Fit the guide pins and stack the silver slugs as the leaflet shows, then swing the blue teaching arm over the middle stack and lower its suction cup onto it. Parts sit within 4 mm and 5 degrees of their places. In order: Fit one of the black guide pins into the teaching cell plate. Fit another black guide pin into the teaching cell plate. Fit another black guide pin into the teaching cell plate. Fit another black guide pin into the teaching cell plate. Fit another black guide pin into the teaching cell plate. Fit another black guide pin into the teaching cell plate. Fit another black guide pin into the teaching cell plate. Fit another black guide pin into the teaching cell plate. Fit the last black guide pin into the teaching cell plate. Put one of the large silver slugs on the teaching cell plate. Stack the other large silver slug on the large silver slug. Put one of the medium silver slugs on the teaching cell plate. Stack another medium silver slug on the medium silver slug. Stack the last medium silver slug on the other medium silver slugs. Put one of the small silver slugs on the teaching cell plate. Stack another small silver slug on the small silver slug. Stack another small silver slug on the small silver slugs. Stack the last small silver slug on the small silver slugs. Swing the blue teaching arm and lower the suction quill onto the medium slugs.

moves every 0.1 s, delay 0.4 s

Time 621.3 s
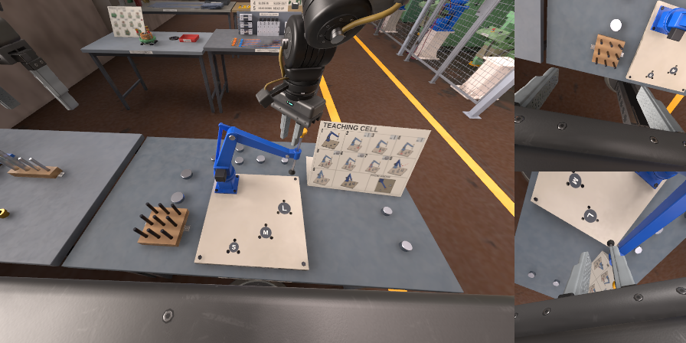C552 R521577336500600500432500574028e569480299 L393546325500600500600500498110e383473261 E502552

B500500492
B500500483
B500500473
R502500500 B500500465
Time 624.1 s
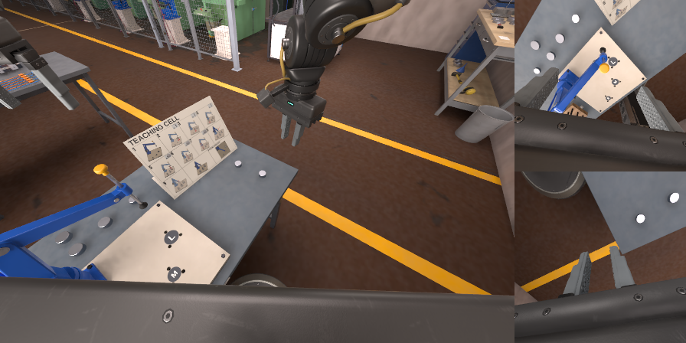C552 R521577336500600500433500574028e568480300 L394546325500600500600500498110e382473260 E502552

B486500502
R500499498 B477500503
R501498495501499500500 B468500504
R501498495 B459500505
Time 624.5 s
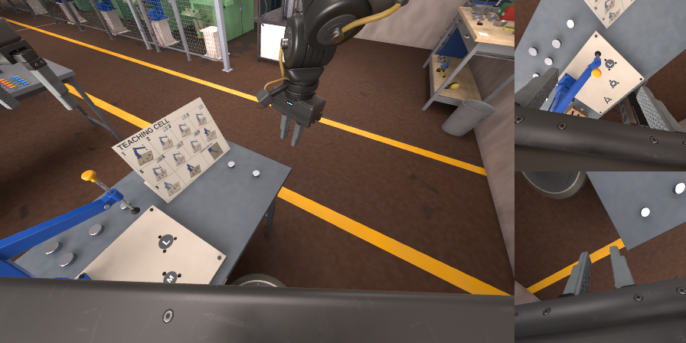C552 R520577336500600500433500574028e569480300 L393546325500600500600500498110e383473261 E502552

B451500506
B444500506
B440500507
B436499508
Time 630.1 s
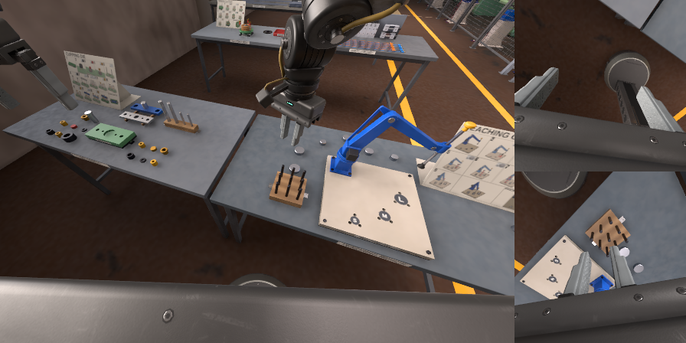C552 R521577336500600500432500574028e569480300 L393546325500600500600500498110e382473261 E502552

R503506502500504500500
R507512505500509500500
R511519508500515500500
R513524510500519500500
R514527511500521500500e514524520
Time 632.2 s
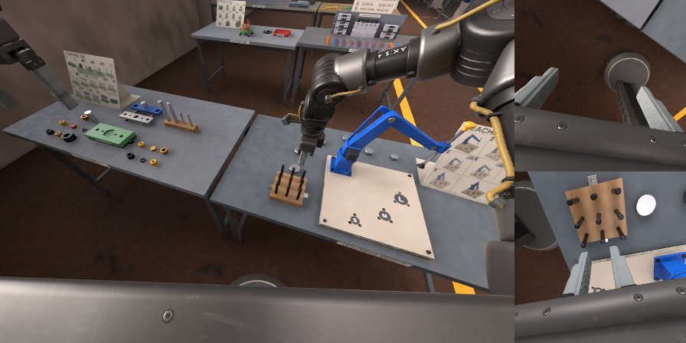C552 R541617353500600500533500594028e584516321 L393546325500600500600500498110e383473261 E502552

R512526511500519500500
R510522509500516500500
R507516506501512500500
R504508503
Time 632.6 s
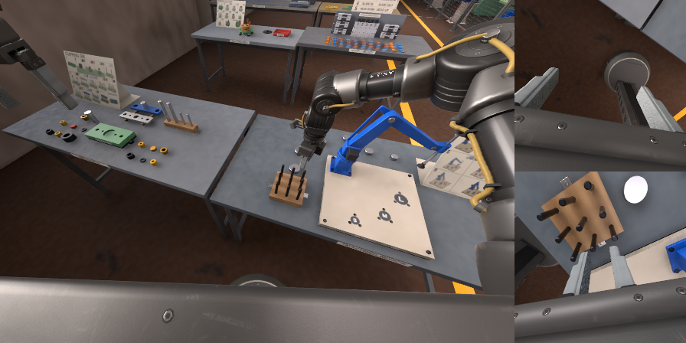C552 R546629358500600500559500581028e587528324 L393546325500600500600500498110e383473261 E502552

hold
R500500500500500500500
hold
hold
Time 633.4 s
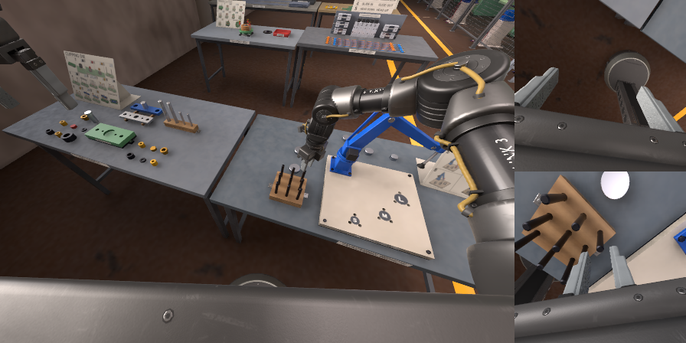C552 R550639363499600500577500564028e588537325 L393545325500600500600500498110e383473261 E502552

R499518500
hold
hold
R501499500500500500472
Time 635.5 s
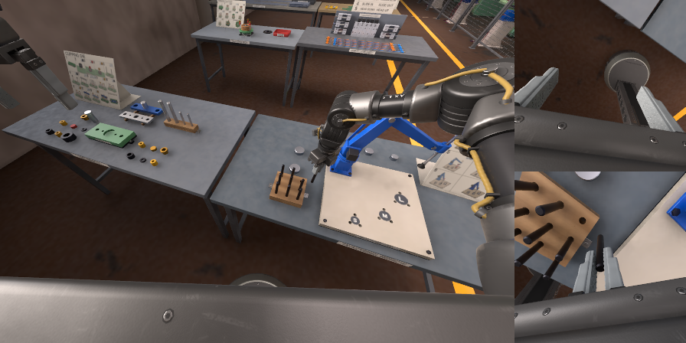C552 R563641358500600501588500548011e601538321 L393546325500600500600500498110e383473261 E502552

R550498483500521500500
R550497484500521500500
R550498485500520499500e532507470
R551498486500520499500
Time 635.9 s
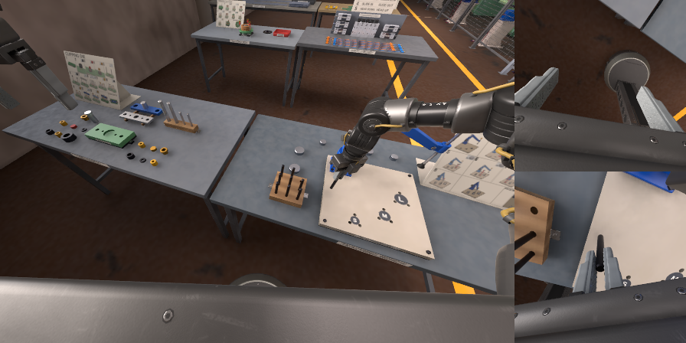C552 R584642351500600500598500521011e618539312 L393546325500600500600500498110e383473261 E502552

R552499487499521500500
R551499488500521500500
R551500489500521500500
R551500489500521499500
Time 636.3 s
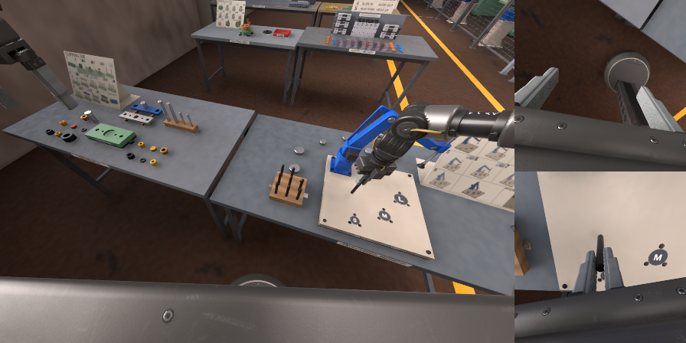C552 R604641345500600501600501491011e633541300 L393546325500600500600500498110e382473261 E502552

R553499489500521499500
R552498489500521499500
R552498489500520500500
R549498490500519500500e507500488
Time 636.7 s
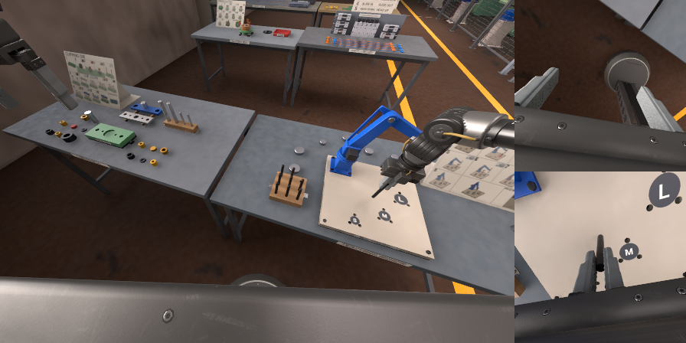C552 R625641340499600500593501463011e642543288 L393546325500600500600500498110e382473261 E502552

R540499492500516500500
R529498494500511499500
R515498497500506499500
hold
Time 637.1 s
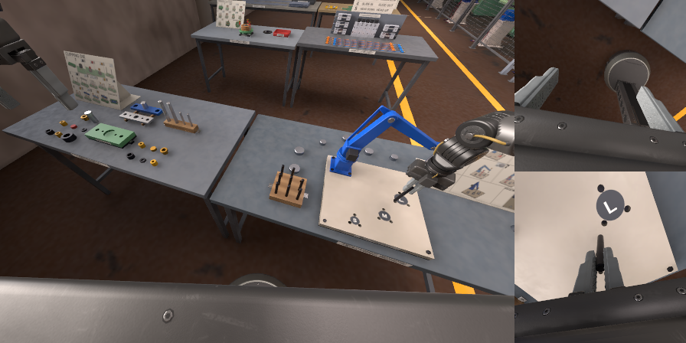C552 R647640335500600500578500437011e648545280 L393546325500600500600500498110e383473261 E502552

hold
R499500500
hold
R501503500
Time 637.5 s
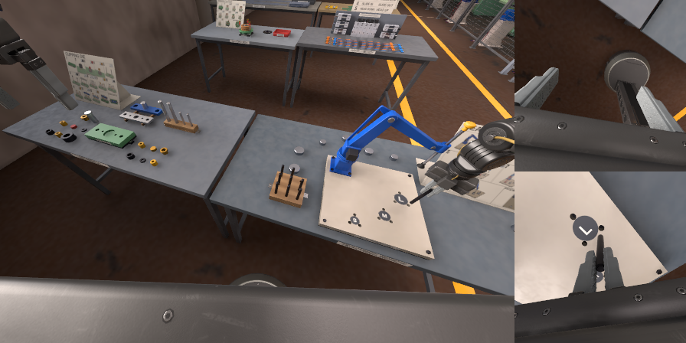C552 R659640333500600500566500425011e649545278 L393546325500600500600500498110e382473261 E502552

R505509502
R506514502
R503516501e498512504
R501515500e500512502
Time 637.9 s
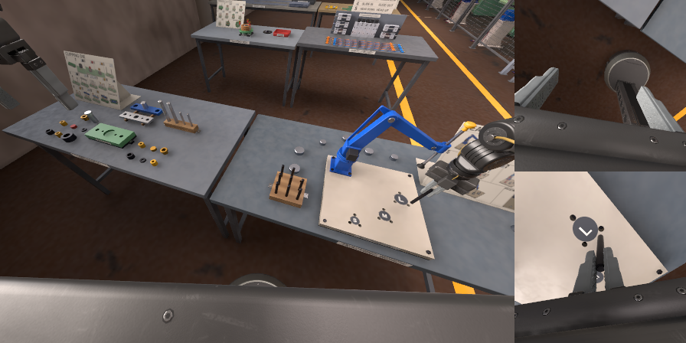C552 R659640333500600500566500425011e649545278 L393546325500600500600500498110e383473261 E502552

R500514499
R499513499
R499514500
R499511500
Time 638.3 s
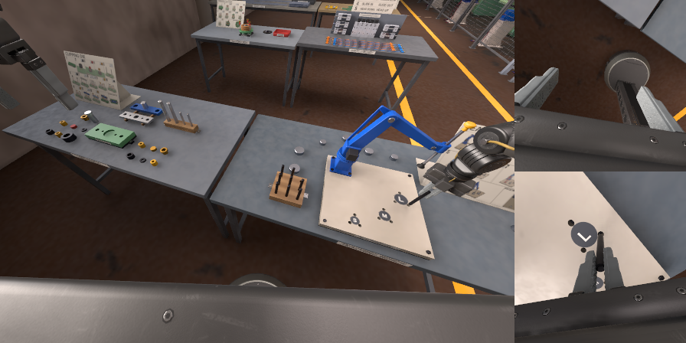C552 R661645334500600500566500425011e648548280 L393546325500600500600500498110e383473261 E502552

hold
hold
hold
hold
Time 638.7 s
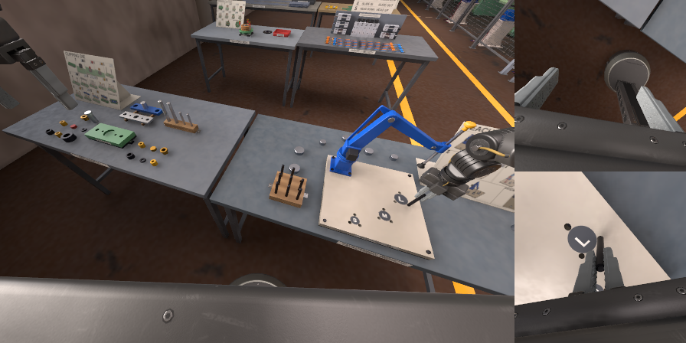C552 R661651334501600500566500425011e647551281 L393545325500600500600500498110e383473261 E502552

R499502500500500501517
hold
hold
R500500500
hold
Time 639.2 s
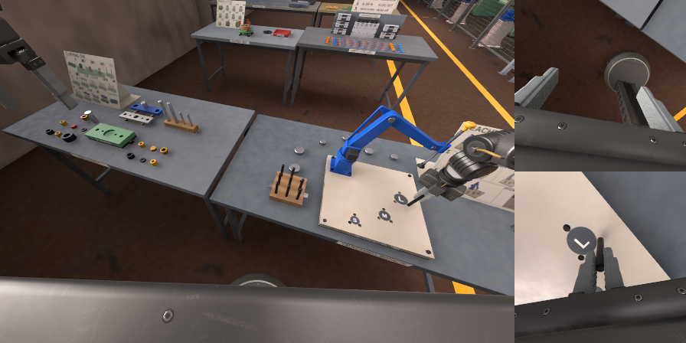C552 R661652334501600500566500425011e647552281 L393545325500600500600500498110e383473261 E502552

hold
hold
hold
R500488500
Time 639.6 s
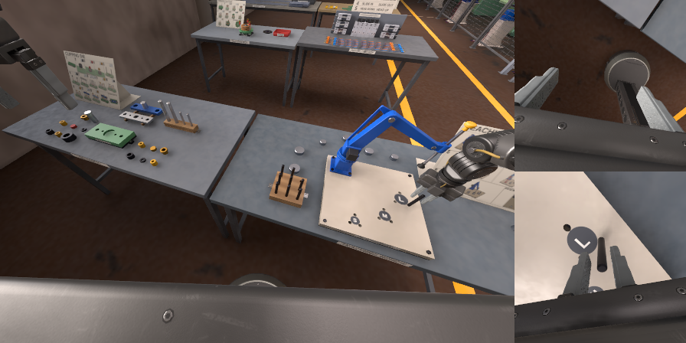C552 R661652334500600500566500425028e647552281 L393545325500600500600500498110e383473261 E502552

R499476500
R495471501500502500500
R487475501500505500500
R473483504499511500500
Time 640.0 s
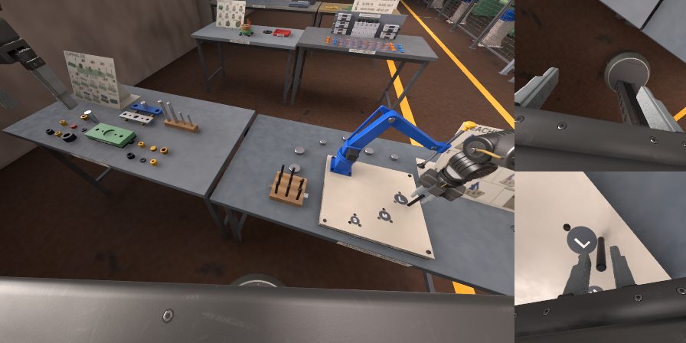C552 R661652333500600500566500425028e647552281 L393545325500600500600500498110e383473261 E502552

R459491507499516500500
R451497509500519500500
R448499508500520500500
R447500508500521500500e491500515
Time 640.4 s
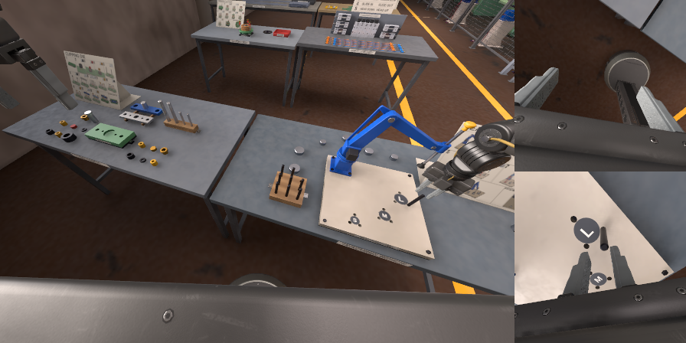C552 R658641334500600501562500421028e649548279 L393545325500600500600500498110e383473261 E502552

R447500508500521501500e490499518
R447500508500521501500
R447500508500521501500
R447499508500521500500
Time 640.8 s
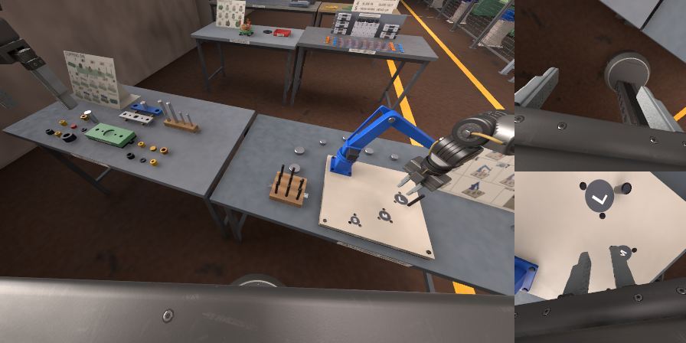C552 R638640337500600500539500408028e647547281 L393545325500600500600500498110e383473261 E502552

R446499509500521500500
R446499509499521501500e476496530
R447499508499521501500e473492530
R448498508500521500500
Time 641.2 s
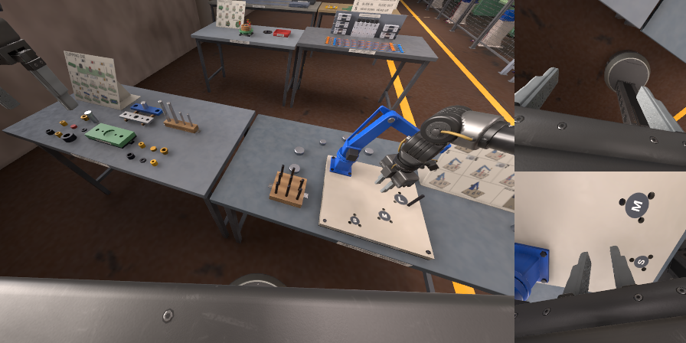C552 R616640340500600500511500401028e642548289 L393546325500600500600500498110e383473261 E502552

R447499508500521500500
R446499508500521500500e465496529 Le499500500
R447498509500521500500e463492529
R448497509500521500500e461490527
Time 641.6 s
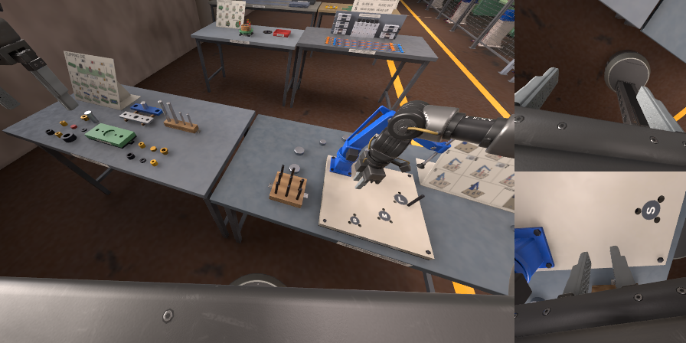C552 R595640344500600500481500402028e633547300 L393546325500600500600500498110e383473261 E502552

R447498508500521501500e460494524
R449499508500520501500e461498521
R451500507500520500500
R459503506500517500500
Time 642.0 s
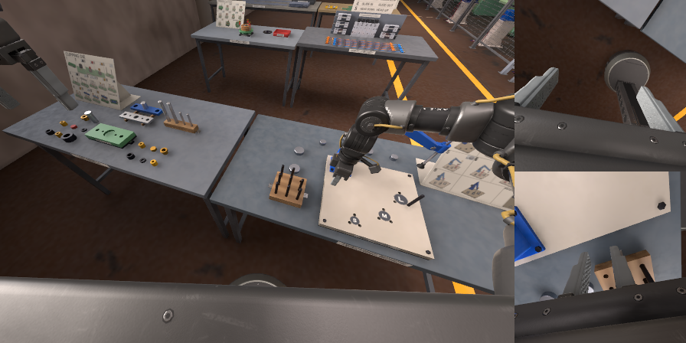C552 R573639347500600500453500412028e619546312 L393546325500600500600500498110e382474261 E502552

R467509505500513500500
R482519503500507500500
R494526501
R500527500
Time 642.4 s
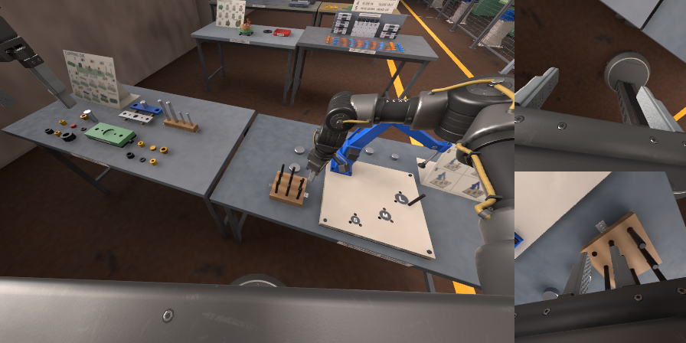C552 R553638350500600500430500428028e602544321 L393545325500600500600500498110e383473261 E502552

R501522500
R501513499
hold
hold
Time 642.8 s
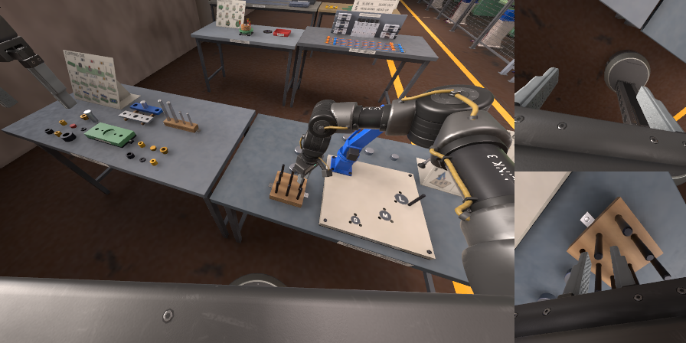C552 R546646351501600500424500435028e594550324 L393545325500600500600500498110e383473261 E502552

hold
hold
R500500501500500500472
hold
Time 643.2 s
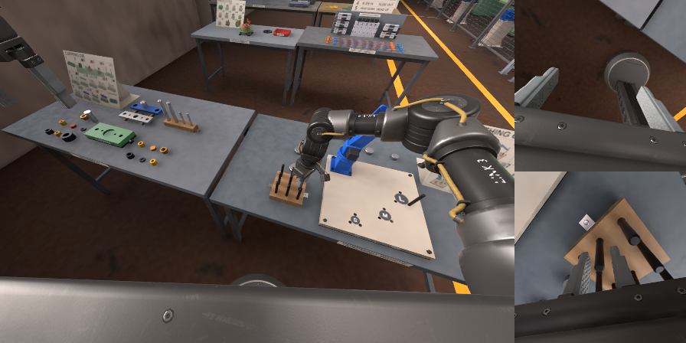C552 R546651351500600500424500434028e593554324 L393545325500600500600500498110e383473261 E502552

hold
hold
hold
hold
R500493499
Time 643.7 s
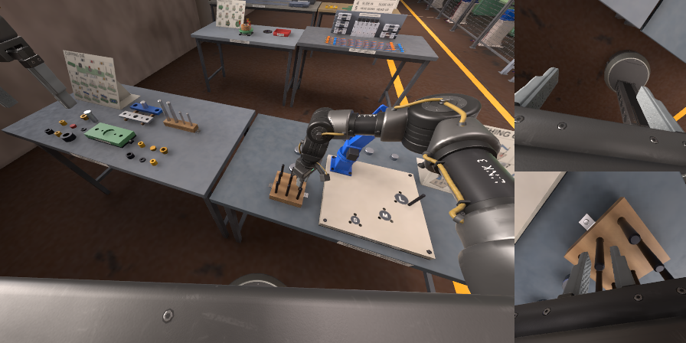C552 R546651351500600500424500434023e593554324 L393545325500600500600500498110e383473261 E502552

R500482499e502485500
R501474500500501500500
R504471500500502500500
R514477498500505500500e514481495
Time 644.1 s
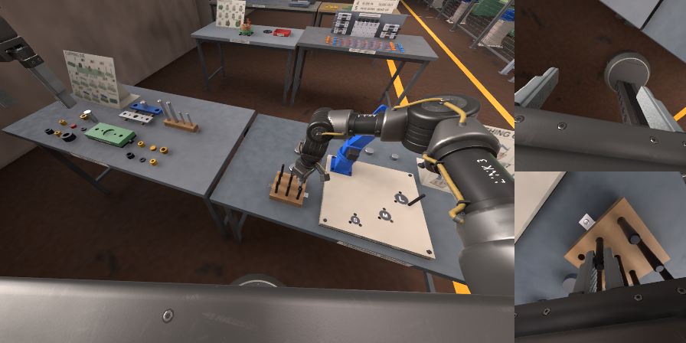C552 R546650351500600500425500434011e593554324 L393545325500600500600500498110e383473261 E502552

R529485498500510500500e523480491
R542492498500515500500e534486486
R550495497500518501500e540494481
R554496497500519501500e542497478
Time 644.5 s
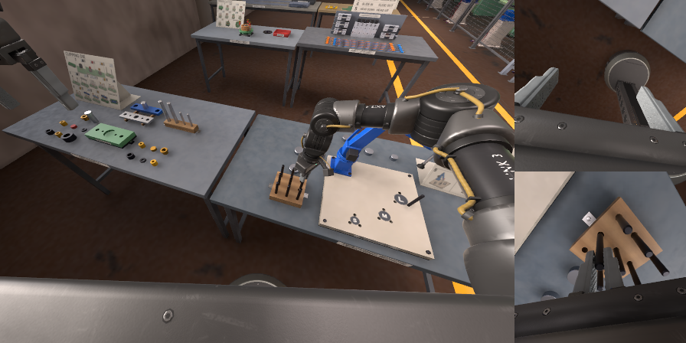C552 R547641351500600500423500436011e595549324 L393546325500600500600500498110e383473261 E502552

R555497496499520500500e538498478
R554496497500520499500
R554497497500520499500
R554497496500520500500
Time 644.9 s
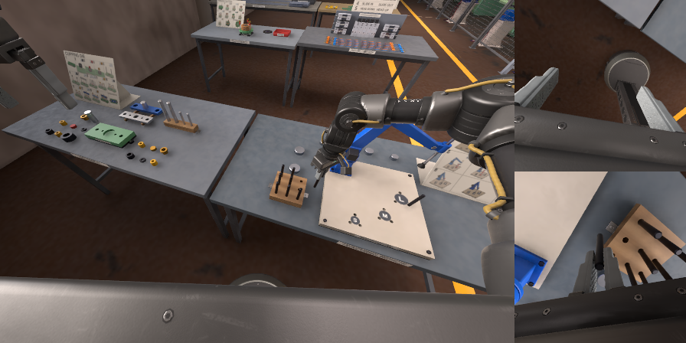C552 R564638350500600500411500454011e607543319 L393545325500600500600500498110e383473261 E502552

R554496496500520500500
R555496495500520500500e528498474
R555496495500520500500e525497475
R553497494500520500500e522499476
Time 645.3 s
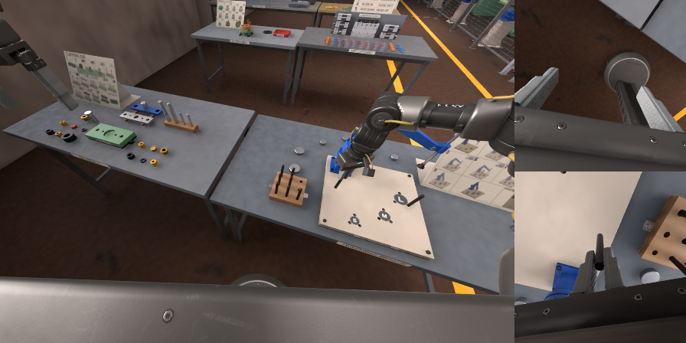C552 R587637349500600500402500480011e622543309 L393546325500600500600500498110e382473261 E502552

R553497495500520499500e518500479
R553498495500520499500e516502480
R554498496500520500500e513502483
R554500497500520500500e510502487
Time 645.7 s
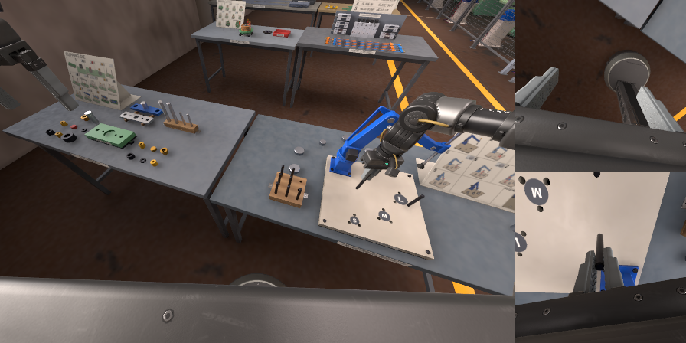C552 R608636347499600500400499508011e634543299 L393546325500600500600500498110e382474261 E502552

R555500498500520500500
R555501499500519499500
R554501499500519499500
R545501500500517499500
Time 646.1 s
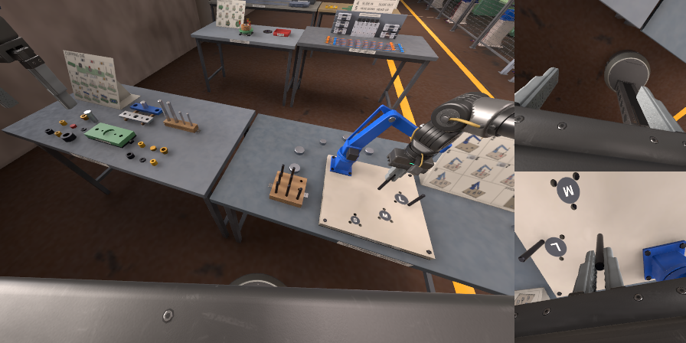C552 R630635346499600500407499536011e641543291 L393545325500600500600500498110e383473261 E502552

R535501501500513499500
R522500501500508499500
hold
hold
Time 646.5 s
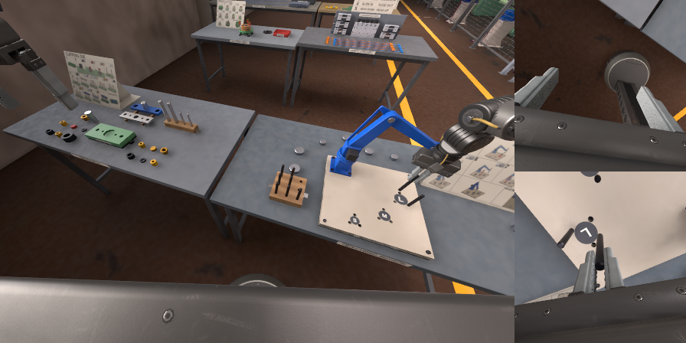C552 R652636345499600500420499560011e642545289 L393546325500600500600500498110e382473261 E502552

R500499500
R500499500
R500501501
R499509507
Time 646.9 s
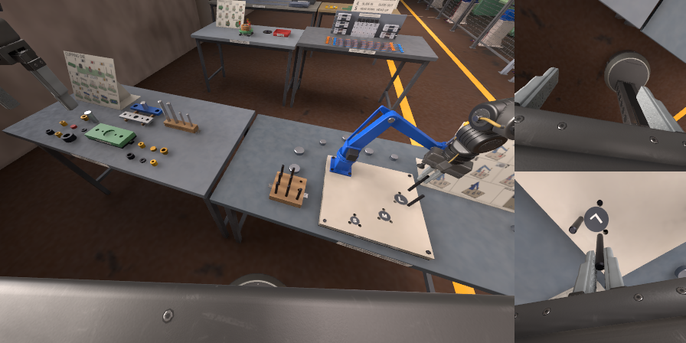C552 R660636345500600500426500568011e641547291 L393546325500600500600500498110e382473261 E502552

R499518511
R499524510
R499524505
R500520501
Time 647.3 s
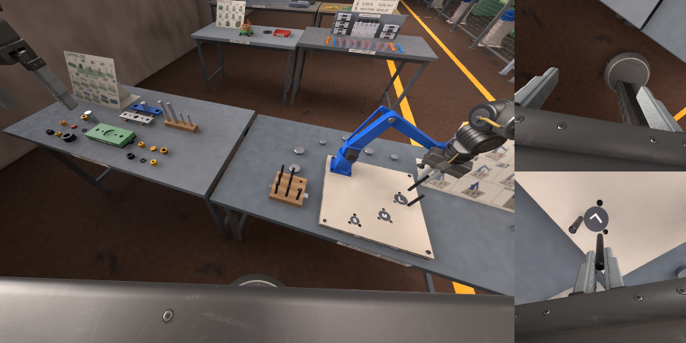C552 R660636346500600500426500567011e641547291 L393546325500600500600500498110e382473261 E502552

R500516499
R500514499
R500514499
R500510500
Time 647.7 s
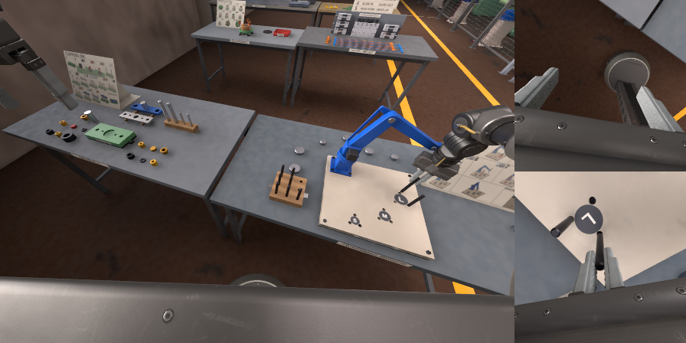C552 R660645349500600500426500567011e636553296 L393546325500600500600500498110e382473261 E502552

hold
hold
hold
hold
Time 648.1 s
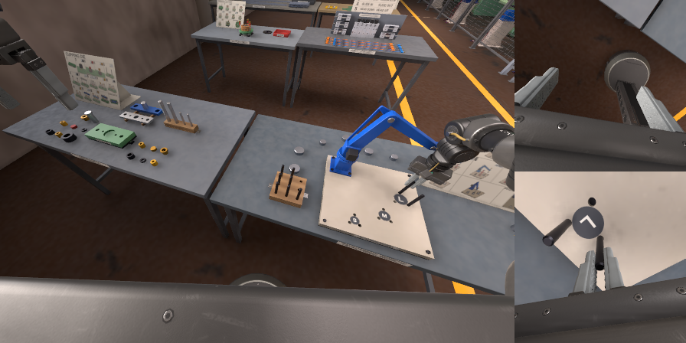C552 R660651349500600500426500567011e635558298 L393546325500600500600500498110e382473261 E502552

hold
R500500500500500500517
hold
hold
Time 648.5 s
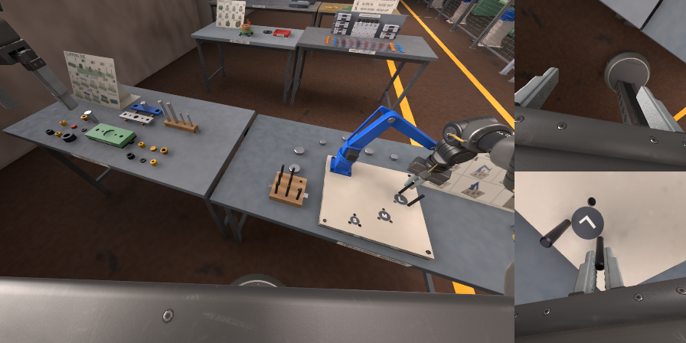C552 R660652349500600500426500567011e634558298 L393546325500600500600500498110e382473261 E502552

hold
R500499500
hold
hold
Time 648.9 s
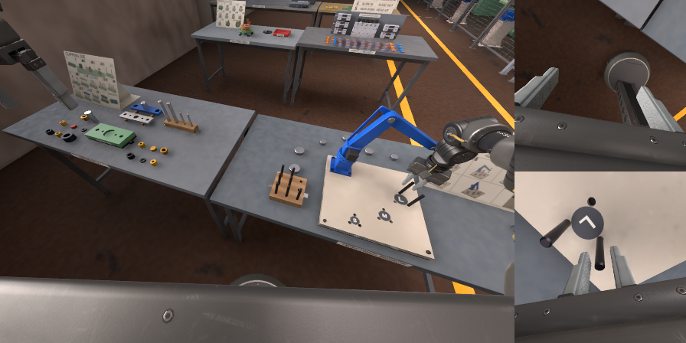C552 R660652349500600500426500567028e634558298 L393546325500600500600500498110e382473261 E502552

hold
R500488499
R499478499e507481494
R494474498500499500500
R486479495500496500500
R472486490500492501500
R459492485500489501500
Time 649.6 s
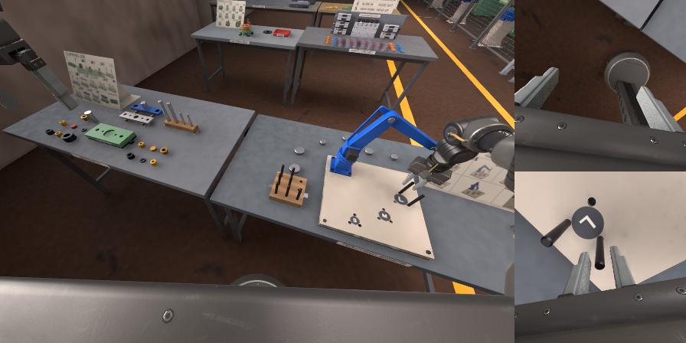C552 R660650349500600500426500567028e635557297 L393546325500600500600500498110e382473261 E502552

R449496483500487500500
R446498482500486500500
R443499481500485500500e505495492 Le500500501
R443500482500484501500e500494498
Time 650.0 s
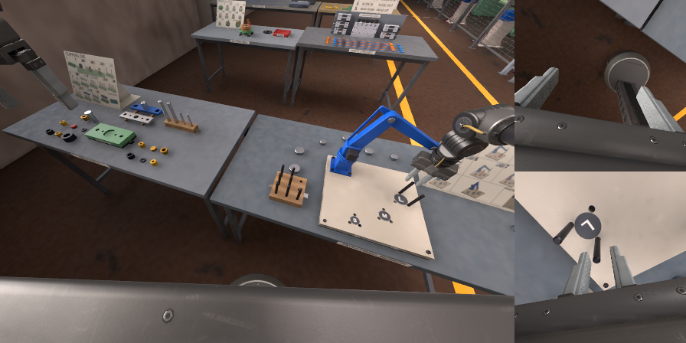C552 R654642347500600500423500563028e640549292 L393546325500600500600500498110e383473261 E502552

R443500482499484501500e498497504
R444501483499485501500e494500509
R444502484500485500500
R443501485500484501500
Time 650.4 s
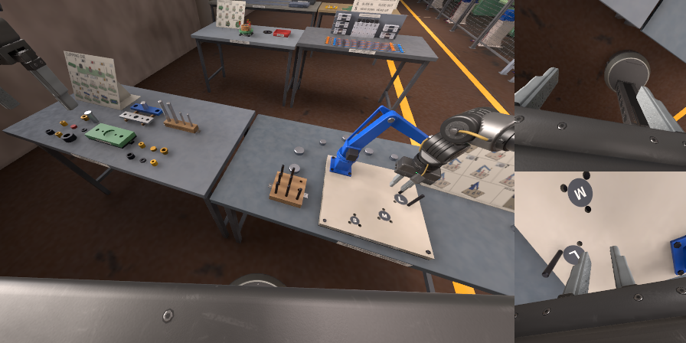C552 R633641340501600501412500547028e645547285 L393546325500600500600500498110e382473261 E502552

R442501488499484501500
R443500494499484501500
R449500504500485500500e473500532
R456499511500486500500e469496532
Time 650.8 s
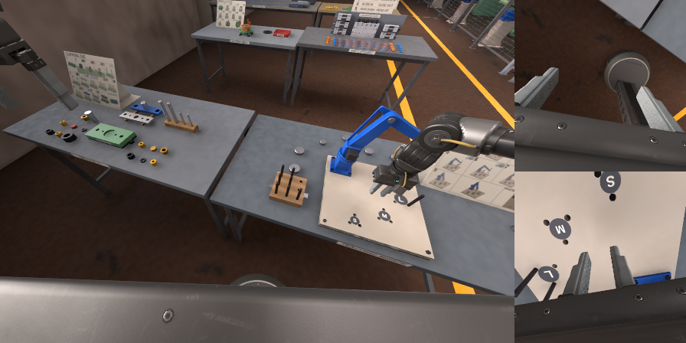C552 R610641333500600501404500527028e643547288 L393546325500600500600500498110e382474261 E502552

R453499511500486500500
R448499508500485501500
R444498506500484500500
R443495509500484500500
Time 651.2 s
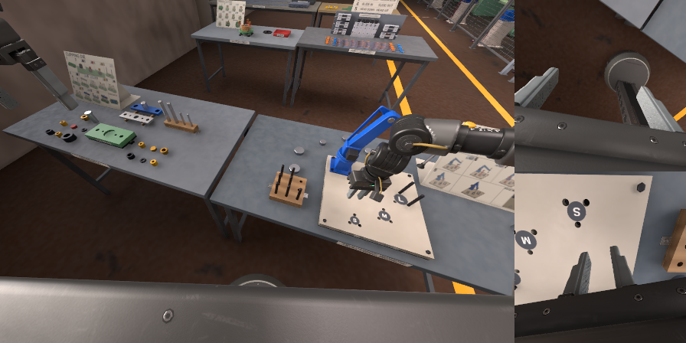C552 R588641330500600500400500505028e634547299 L393546325500600500600500498110e382473261 E502552

R443495511500484500500e452496529
R448497513500485500500e454496525
R458501512500487500500e459500518
R469507509500491501500e471504512
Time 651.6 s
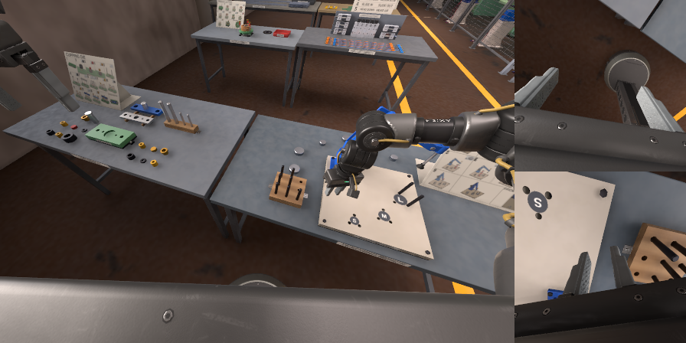C552 R568641334500600500401500484028e619548312 L393546325500600500600500498110e382474261 E502552

R484517504500495501500
R495524502
R500527500
R501522500
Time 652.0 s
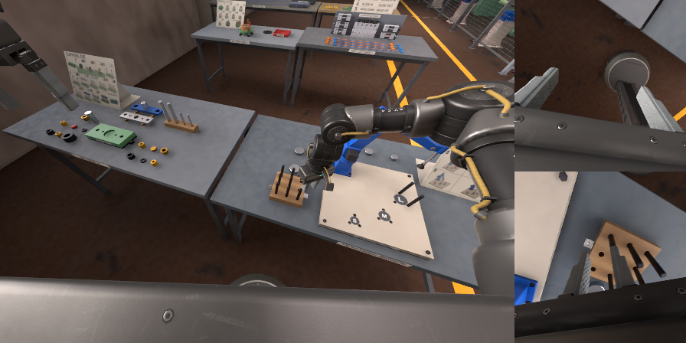C552 R547640338500600500407500464028e600547322 L393546325500600500600500498110e382474261 E502552

R500512500
hold
hold
hold
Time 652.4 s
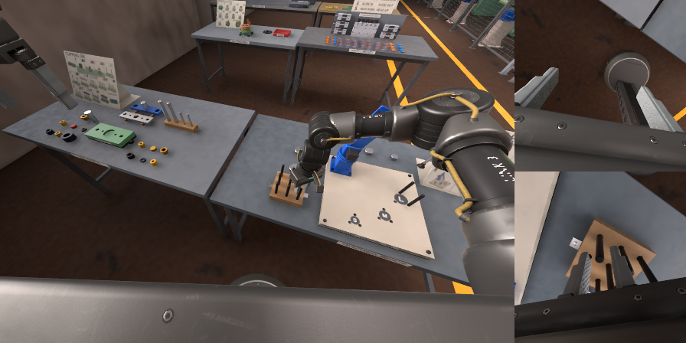C552 R543648339500600500408500460028e595552324 L393545325500600500600500498110e382473261 E502552

hold
R500500500500500500472
R500500500
hold
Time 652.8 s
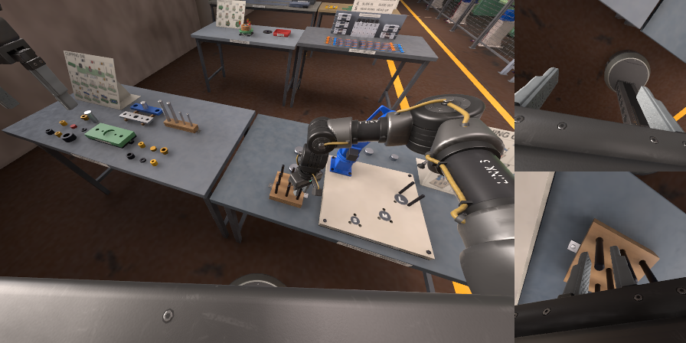C552 R543651339499600500408500460028e595554324 L393546325500600500600500498110e383473261 E502552

hold
hold
hold
R500494500
R500484500
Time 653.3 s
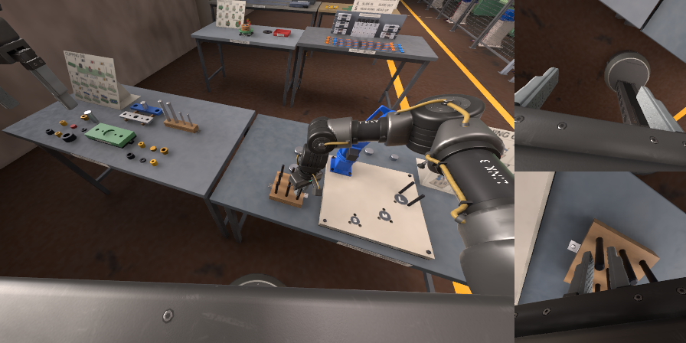C552 R543651339499600500408500460013e595554324 L393545325500600500600500498110e383473261 E502552

R501475500
R504472499
R514477499
R528486499e525487490
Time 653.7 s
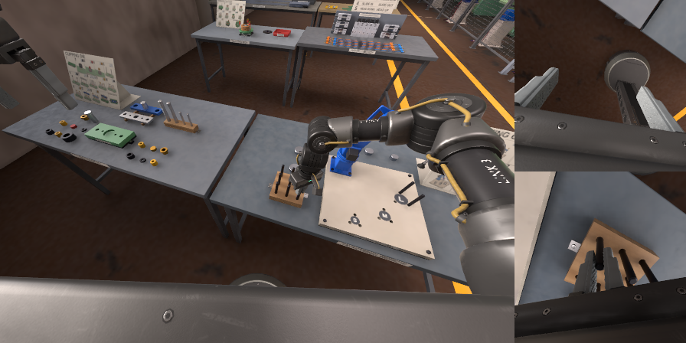C552 R543649339499600500408500460011e595554324 L393545325500600500600500498110e382473261 E502552

R543494499e534492484
R552497499e540494480
R556499499e542496476 Le500498500
R556498499e540497474
